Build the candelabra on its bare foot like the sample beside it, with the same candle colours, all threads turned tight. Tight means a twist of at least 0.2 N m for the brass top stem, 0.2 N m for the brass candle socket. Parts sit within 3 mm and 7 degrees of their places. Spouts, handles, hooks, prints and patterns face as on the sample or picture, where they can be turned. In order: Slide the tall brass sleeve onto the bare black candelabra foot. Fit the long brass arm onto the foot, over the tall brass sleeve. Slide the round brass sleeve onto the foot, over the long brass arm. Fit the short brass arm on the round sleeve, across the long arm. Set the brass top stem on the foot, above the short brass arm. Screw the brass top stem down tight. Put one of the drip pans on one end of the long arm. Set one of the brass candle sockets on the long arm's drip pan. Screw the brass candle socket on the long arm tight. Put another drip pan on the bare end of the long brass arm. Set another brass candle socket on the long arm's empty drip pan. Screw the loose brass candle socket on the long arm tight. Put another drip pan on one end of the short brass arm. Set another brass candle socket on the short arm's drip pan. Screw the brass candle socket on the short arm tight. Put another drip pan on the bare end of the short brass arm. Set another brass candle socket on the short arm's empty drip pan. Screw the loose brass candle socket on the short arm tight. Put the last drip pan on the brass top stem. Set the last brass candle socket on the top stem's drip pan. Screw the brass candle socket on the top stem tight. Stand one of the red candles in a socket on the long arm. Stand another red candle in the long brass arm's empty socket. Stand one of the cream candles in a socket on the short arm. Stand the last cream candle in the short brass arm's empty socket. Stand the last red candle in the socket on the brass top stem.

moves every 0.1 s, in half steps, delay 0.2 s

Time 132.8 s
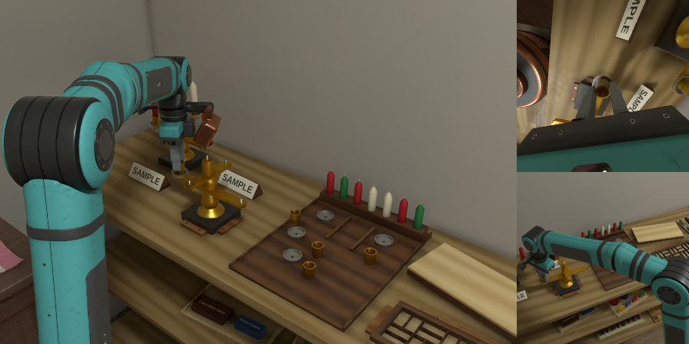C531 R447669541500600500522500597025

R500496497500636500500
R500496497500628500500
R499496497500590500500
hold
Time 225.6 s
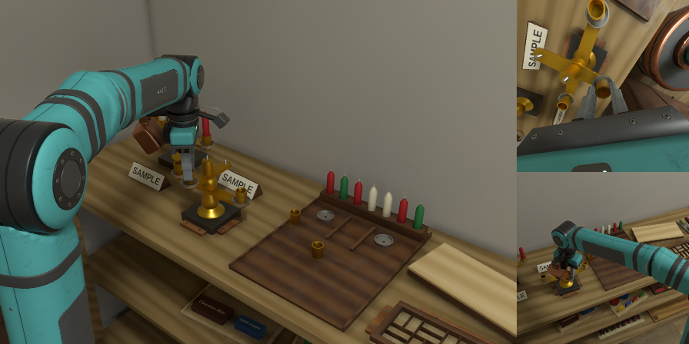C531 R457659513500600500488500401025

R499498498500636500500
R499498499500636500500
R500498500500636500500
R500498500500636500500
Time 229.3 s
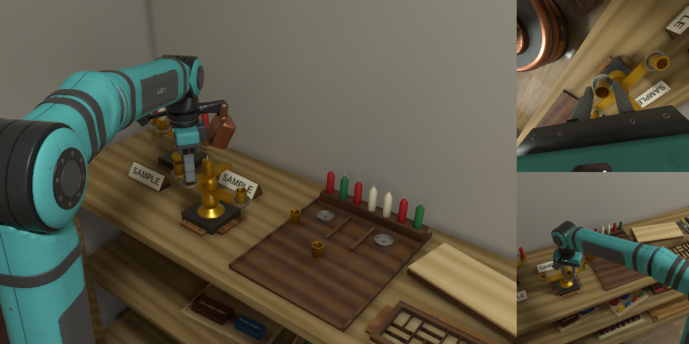C531 R457660513500600500465500594036

R500498497500364500500
R501498497500364500500
R501498497501364502500
R500496498500364502500
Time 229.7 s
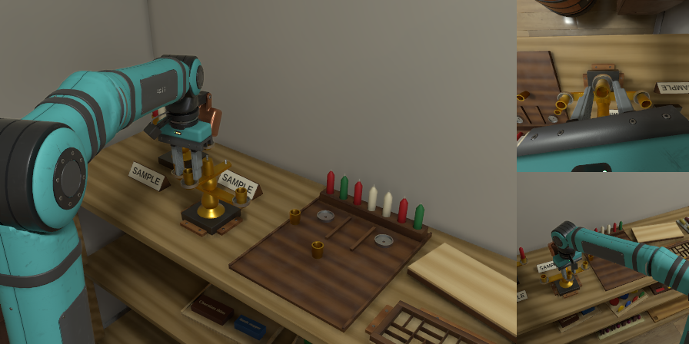C531 R457660513500600500404501527036

R500498498500364500500
R500496498500364500500
R501498498500364500500
R500496497500364500500
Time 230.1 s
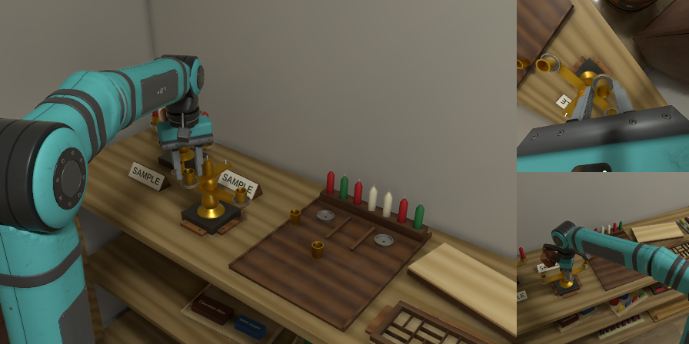C531 R457660513500600500410500456036

R500498497500364500500
R501496497500364500500
R501498498500364500500
R500498498500366500500
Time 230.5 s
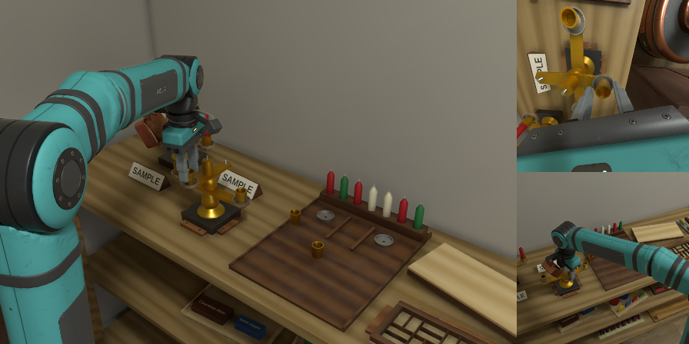C531 R457660513501600500472500404036

R498498498500364500500
R499498497498364499500
R499498497498372499500
R500498497500410500500
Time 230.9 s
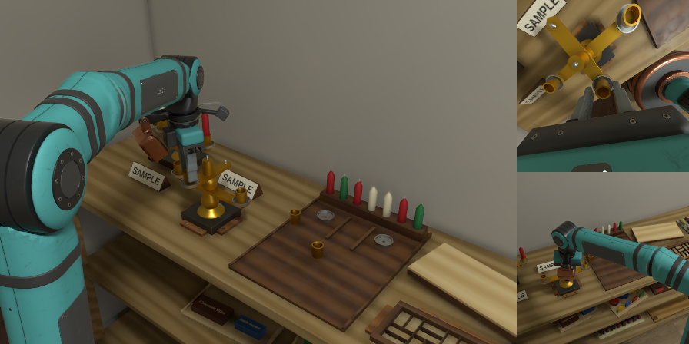C531 R457660513500600501552500415036

R500496497
R501496497500488500500
hold
hold
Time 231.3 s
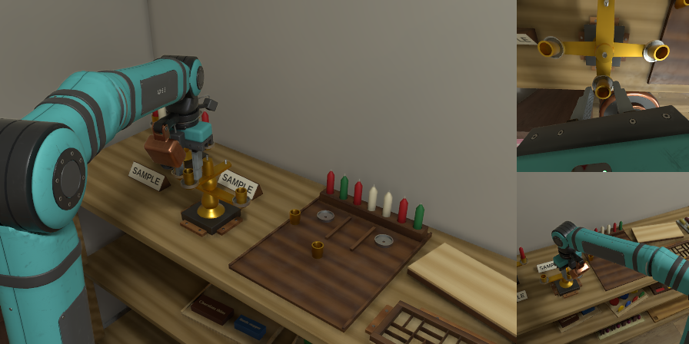C531 R457660513500600500592500460036

R499498498500546500464
R498498496500592500500
R501498497500628500500
R500498497500636500500
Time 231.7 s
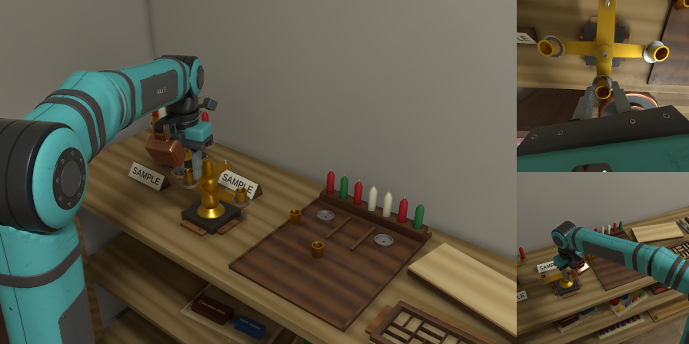C531 R457660513500600500589500455025

R500498497500636500500
R499498497500636500500
R499498497500636500500
R498498498500636500500
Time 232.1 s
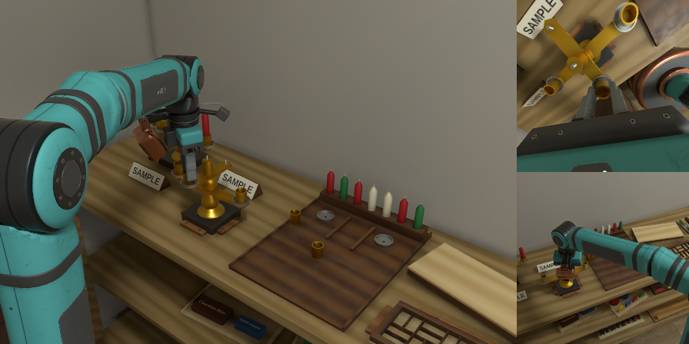C531 R457660513500600500530500405025

R500498498500636500500
R499498498502636499500
R499498498502636499500
R499498499500636500500
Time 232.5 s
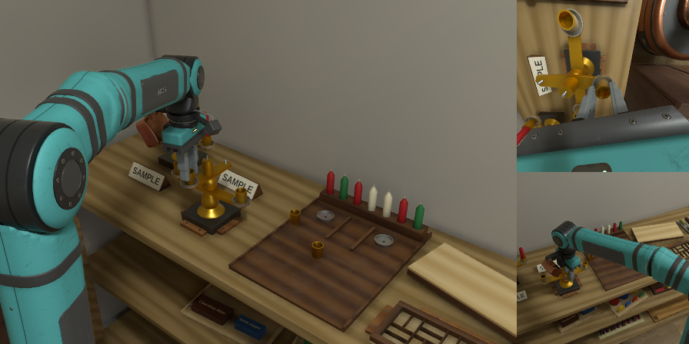C531 R457660513500600500450500414025

R500498500500636500500
R500498500500636500500
R500498500500636500500
R500498500500636498500
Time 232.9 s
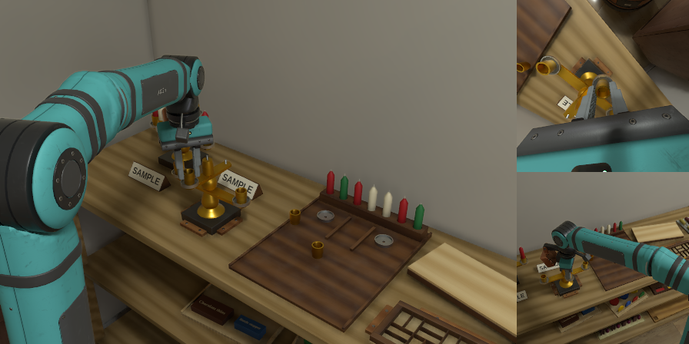C531 R457660513500600500402500479025

R500498500500636498500
R500498500502636499500
R502498499502636499500
R501498499501636499500
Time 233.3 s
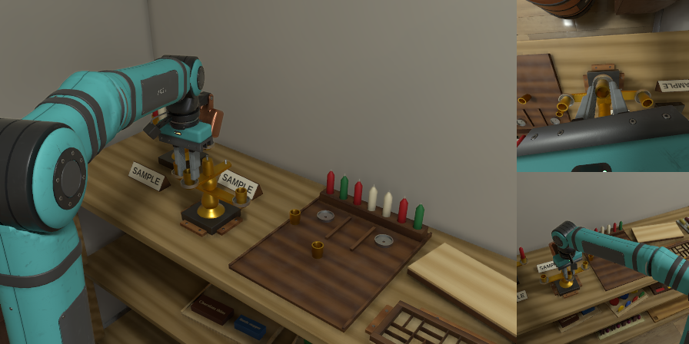C531 R457660513500600499419500559025

R501498498501636498500
R501498498501636498500
R500498498500636498500
R502498498500636500500
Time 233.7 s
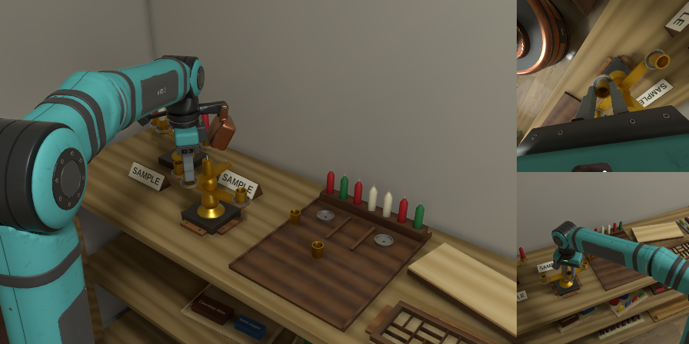C531 R457660513500600500489500599025

R501498497500636500500
R501498497500636500500
R500498497500636500500
R501498498500628500500
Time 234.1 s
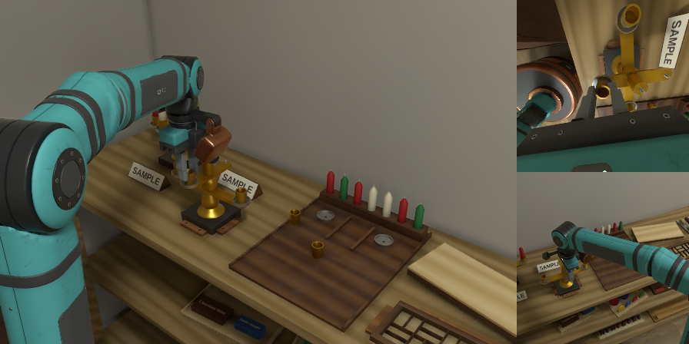C531 R457660513500600500566500575025

R501498498500590500500
R501498496500546500500
hold
hold
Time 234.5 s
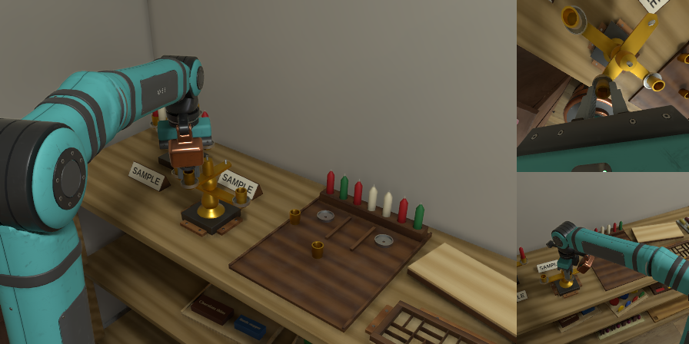C531 R457660513500600500600500508025

hold
R500498496500452500511
R500498496500406500500
R500496498500372500500
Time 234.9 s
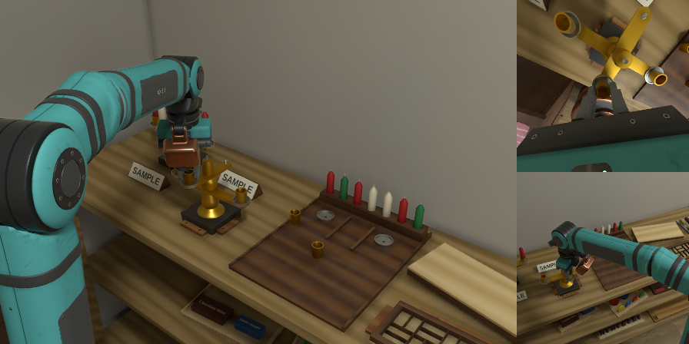C531 R457660513500600500600500502025

R501496498500364500500
R499496497500364500500
R500498497500364500500
R500498497500364500500
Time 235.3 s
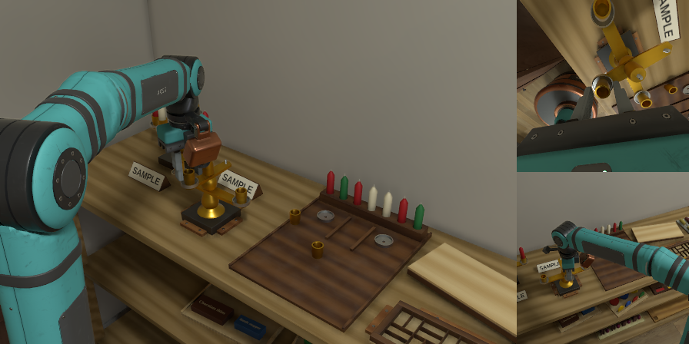C531 R457660513500600500578500562036

R499498498500364500500
R499496498502364499500
R500496498502364500500
R501496496502364500500
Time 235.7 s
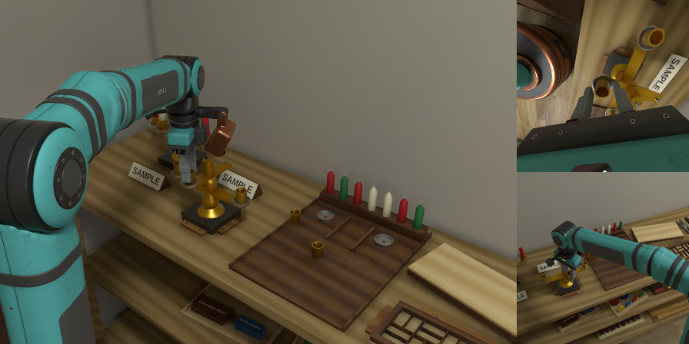C531 R457660513500600499506501600036

R501498496500364500500
R499498497500364500500
R500498497500364500500
R499498498500364500500
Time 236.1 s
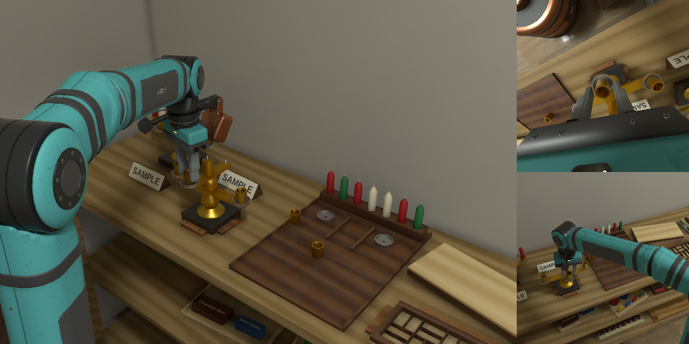C531 R457660513500600500423500564036

R501496497500364500500
R500496498500364500500
R500496498500364502500
R500498498500364502500
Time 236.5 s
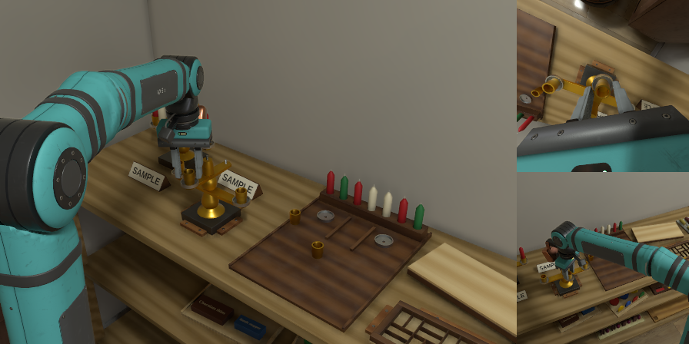C531 R457660513500600500400500496036

R501498498500364500500
R500498497500364500500
R499496496500364500500
R500498496500364500500
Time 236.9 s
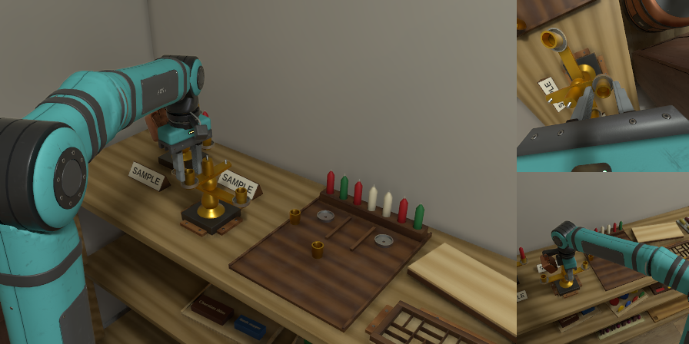C531 R457660513500600500436500423036

R501498498500364500500
R500498498500364500500
R500498498500364500500
R499498497500364500500
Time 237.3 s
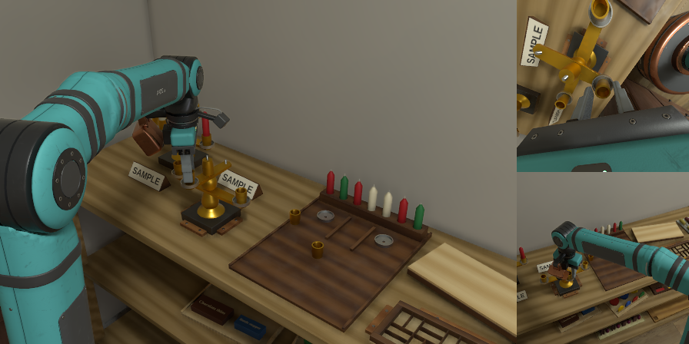C531 R457660513501600500514500401036

R499496497500372500500
R500496497500410500500
hold
hold
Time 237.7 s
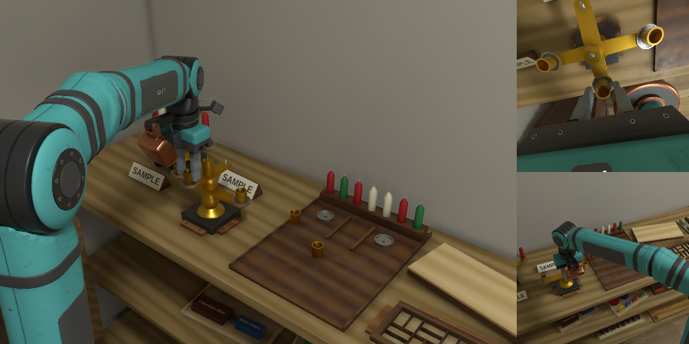C531 R457660513500600501582500443036

hold
hold
R499498498500544500464
R499498498500588500500
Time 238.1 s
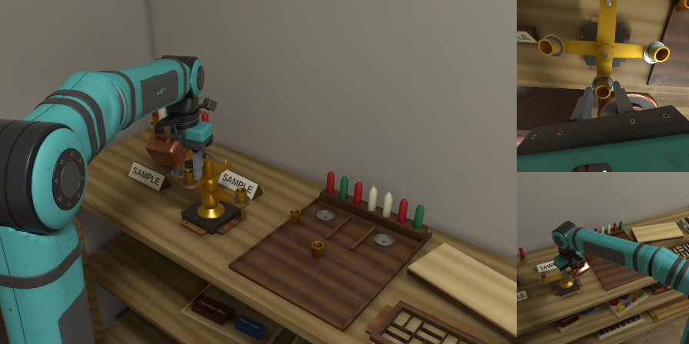C531 R457660513500600500592500460036

R499498498500622500500
R500498497500630500500
R500498497500632500500
R499498497500632500500
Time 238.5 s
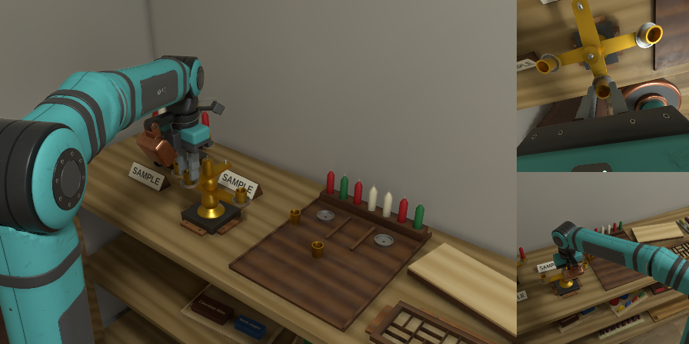C531 R457660513500600500568500427025

R501498498500630500500
R500498498500630500500
R500498498500630500500
R499498498500630500500
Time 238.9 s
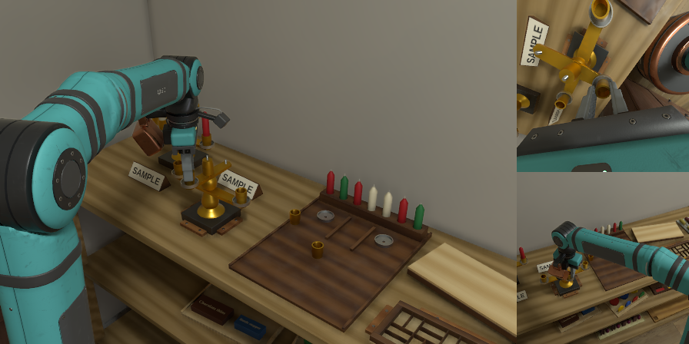C531 R457660513500600500494500400025

R499498498500630500500
R499498498500630500500
R500498497502632501500
R501498498502632501500
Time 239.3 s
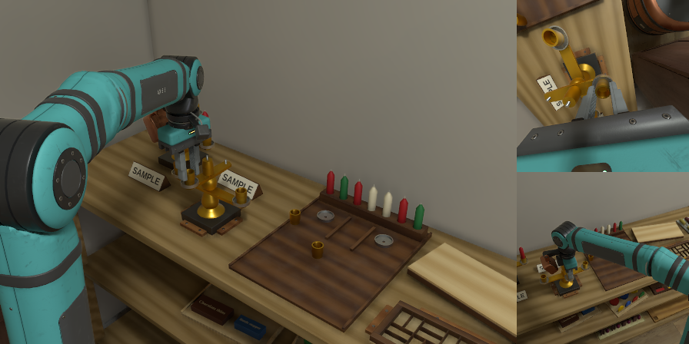C531 R457660513500600500424500435025

R501498498502630501500
R500498498500630500500
R500498498500630500500
R499498498500630500500
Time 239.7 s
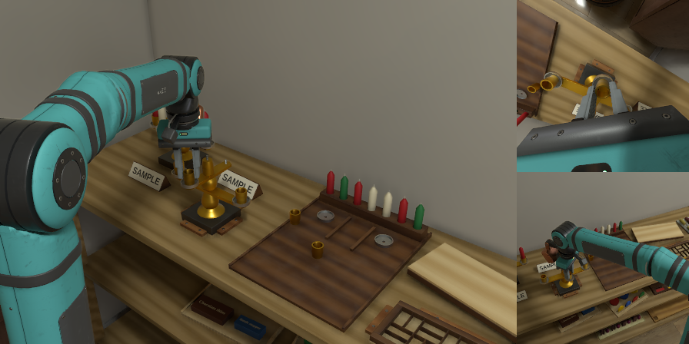C531 R457660513500600500400500509025

R499498498500630500500
R502498499500630500500
R501498498500632500500
R501498498500632500500
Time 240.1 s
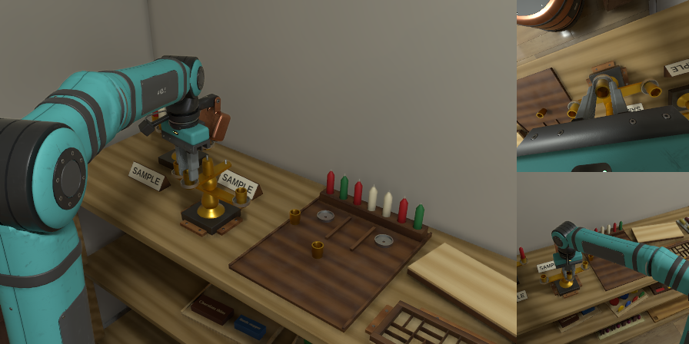C531 R457660513500600500445500584025

R501498498500632500500
R500498498500622500500
R500498498500586500500
R499498498500546500500
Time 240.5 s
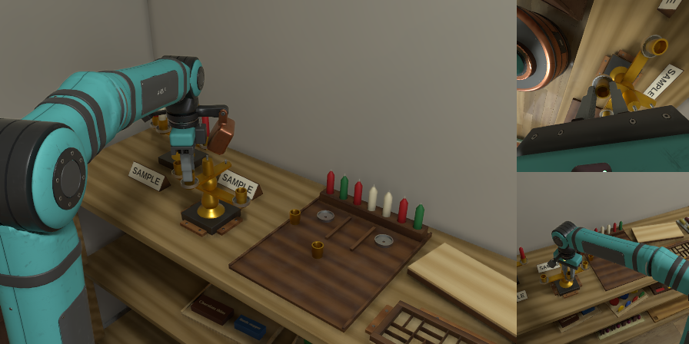C531 R457660513500600500522500598025

hold
hold
hold
R501498497500542500500
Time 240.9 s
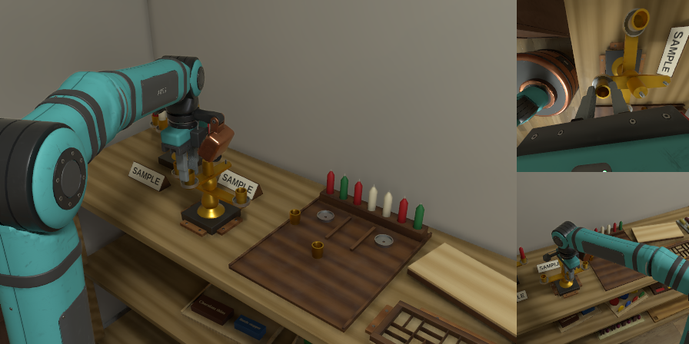C531 R457660513500600500548500588026

R501498497500578500500
R501498497500574500500
R499498498500540500500
hold
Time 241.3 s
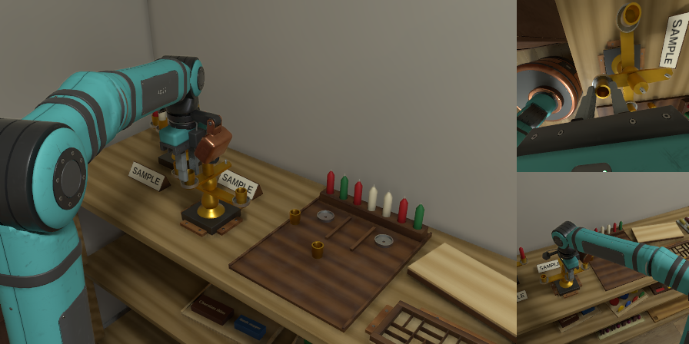C531 R457660513500600500565500576026

hold
hold
R501498498500502500528
hold
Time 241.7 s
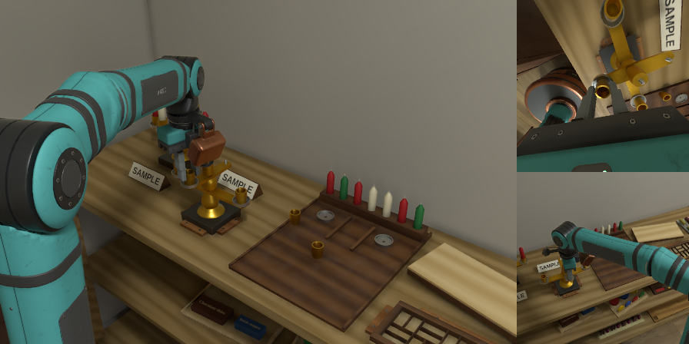C531 R457660513500600500577500564025

hold
R500496497
hold
hold
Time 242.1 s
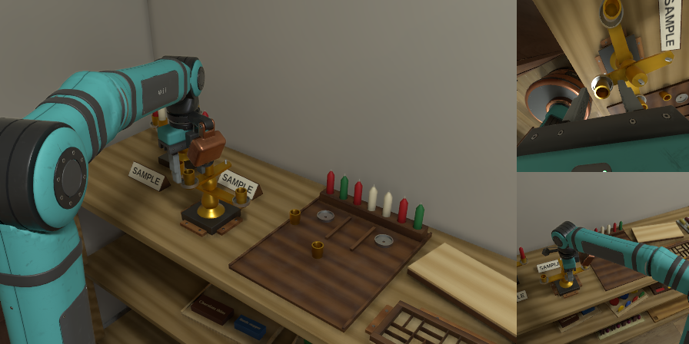C531 R457660513500600500577500564053

R500484497
R501462498
R524450499500504500500
R560452503500510500500
R596478506500516500500
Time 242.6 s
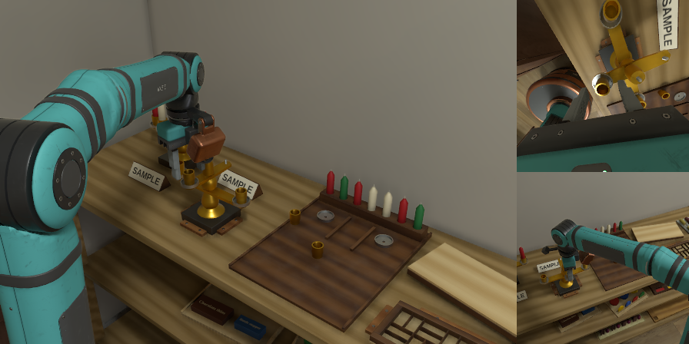C531 R457657513500600500577500564053

R617506510500520500500
R623530509501522498500
R625542509501522498500
R623544508501520498500
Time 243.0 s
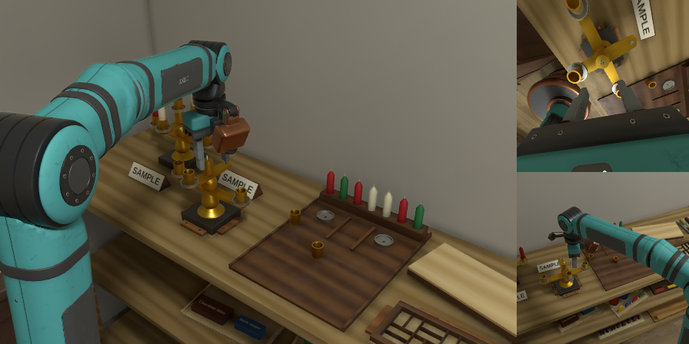C531 R473654515500600500583501556053

R623548509500520500500
R621552508500520500500
R620556508501520498500
R616558507501520498500
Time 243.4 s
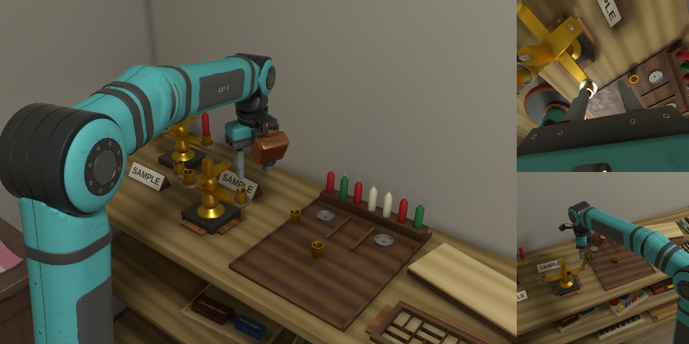C531 R495662517499600500589501545053

R615560507501520498500
R614564507501520498500
R614562508501520498500
R601554507501518498500
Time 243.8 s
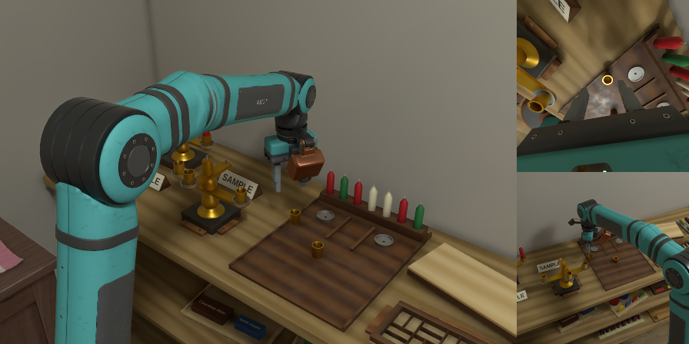C531 R519675519499600500595501532053

R582542506501514498500
R551528503
R527512500500504500500
hold
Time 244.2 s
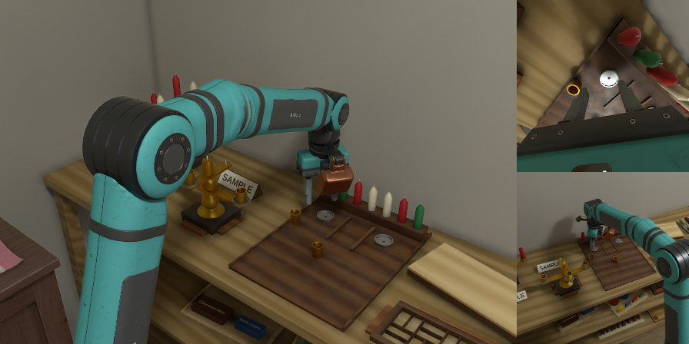C531 R533683520500600500597500524053

hold
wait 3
R498496500
hold
hold
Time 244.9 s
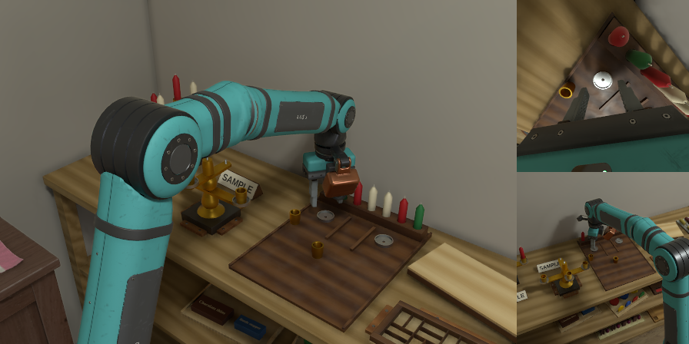C531 R535684520500600500597500523053

hold
R499512498
R499526498
R499540498
R500544498
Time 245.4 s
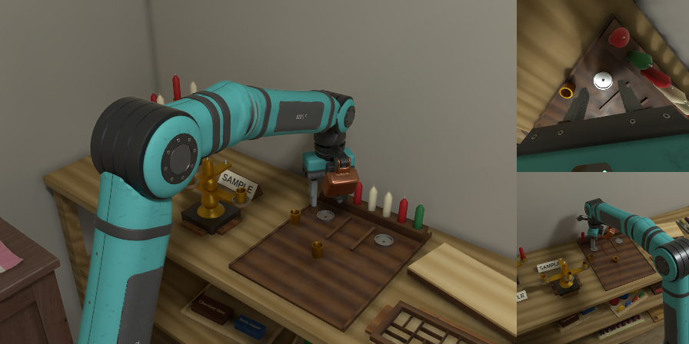C531 R535684521500600500597500523053

R500540498
R500530498
R499516498
hold
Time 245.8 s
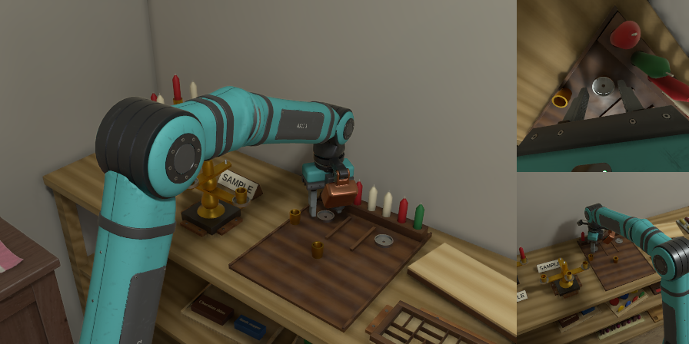C531 R535692521500600500597500523053

hold
hold
R500498500500500498460
R500498500500500500460
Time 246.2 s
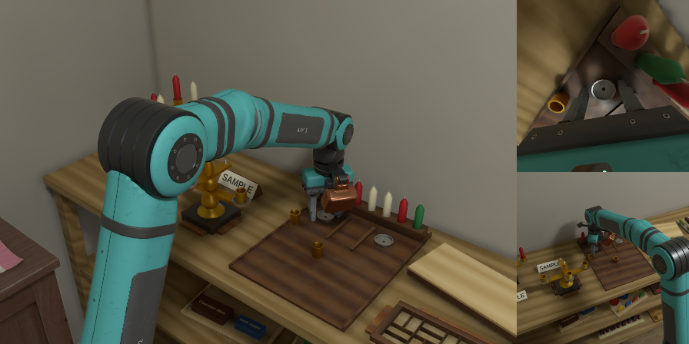C531 R535694520500600500597500523053

R500498498500500500460
R500498498500500500490
R500498498500500500490
R499496498500500500490
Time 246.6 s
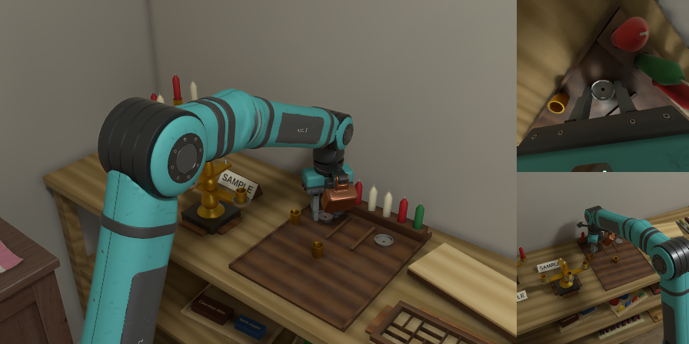C531 R535694521500600500597500523040

hold
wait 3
R496478501
R487456503
R463430508500498500500
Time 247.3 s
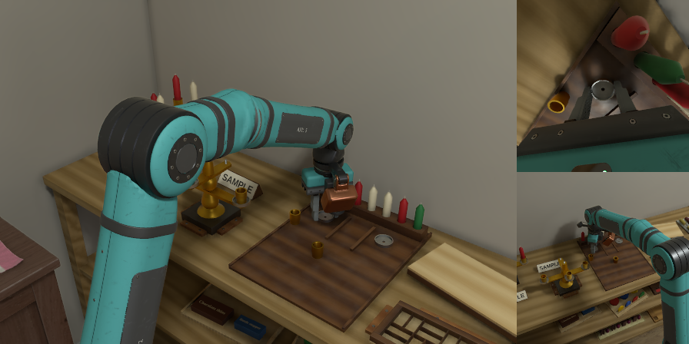C531 R535694520500600500597500523040

R437418514500496500500
R413420521500494500500
R401428525500492500500
R394436527500492500500
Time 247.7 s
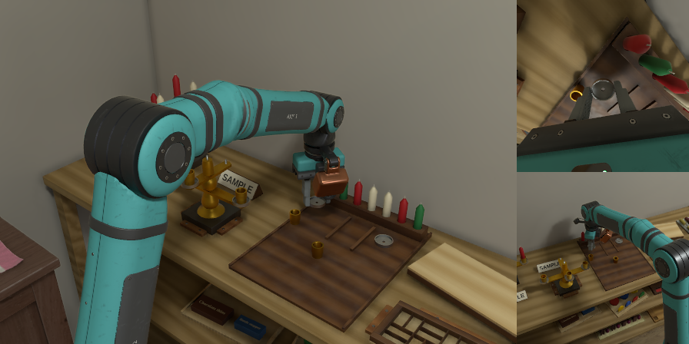C531 R528683522500600500597500524040

R393436528502492501500
R393438526501492502500
R395438526501494502500
R394440526499494502500
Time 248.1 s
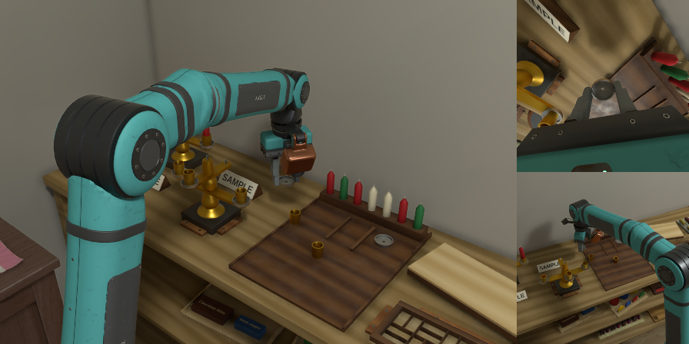C531 R507670528501600500596499529040

R393440527500494500500
R395438527500492500500
R399440523502492501500
R417450520
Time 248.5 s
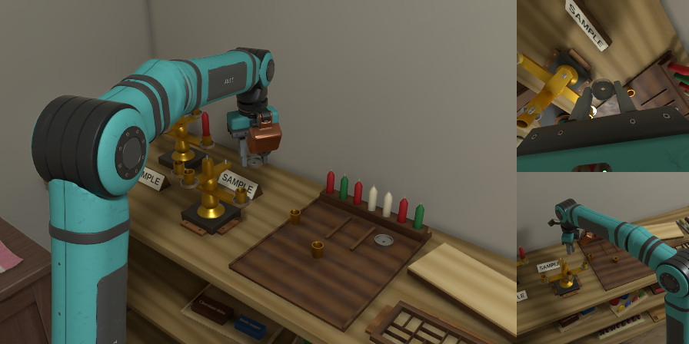C531 R490661533501600500595500532040

R438464514501496503500
R466482506
R487496501
hold
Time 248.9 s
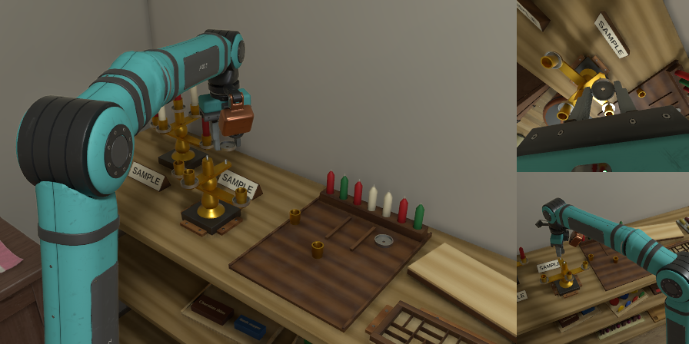C531 R476653536500600500593500536040

hold
hold
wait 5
R501514496
R502530494
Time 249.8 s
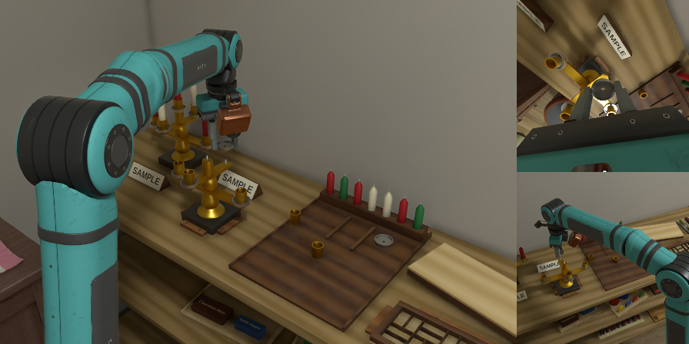C531 R476654537500600500593500536040

R501540496
R501536496
R499528497
R500522496
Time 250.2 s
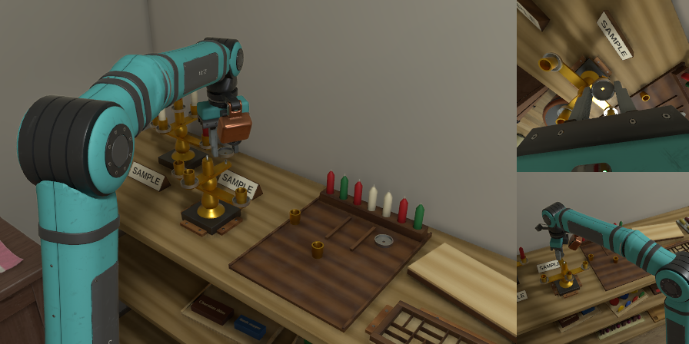C531 R476659536500600500593500536040

R499518497
R501516498
R501510498
hold
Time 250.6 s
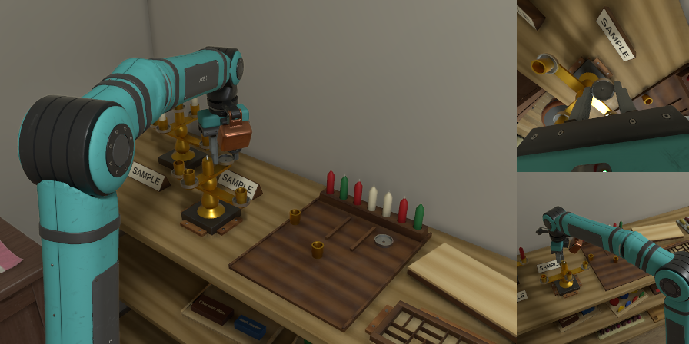C531 R476664536500600500593500536040

hold
R499498497500500500510
hold
hold
